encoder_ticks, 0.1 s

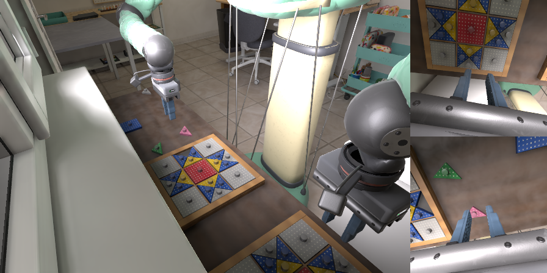R joints 49 25 -90 117 48 -91 86, 477 67 85, 1 0 -100, 9 -100 0, 29. L joints -16 108 -42 123 68 -32 40, 362 629 131, 0 -1 -100, 0 -100 1, 28. Torso joints 853. Base. Camera 636 751 502, -30 -74 -60, -90 42 -7
2602,2333,1029,3376,2596,1013,3026,29,1871,3275,1571,3448,2826,1681,2508,28,853,0,0,2048

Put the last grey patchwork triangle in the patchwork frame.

2592,2412,1042,3418,2600,1029,3044,29,1871,3275,1571,3447,2827,1681,2507,28,853,0,0,2048
